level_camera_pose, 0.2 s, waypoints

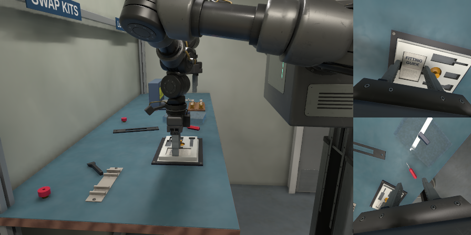R 53 172 1048, 0 100 0, 76 0 64, 51. L -6 313 745, 0 100 0, 9 0 100, 61. Base. Camera 344, 0 27 96, 100 2 0
R513543512500600500576500564051 L499578436500600500509500600061 B500500500

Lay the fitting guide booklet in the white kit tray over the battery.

L498578436500600500509500600070
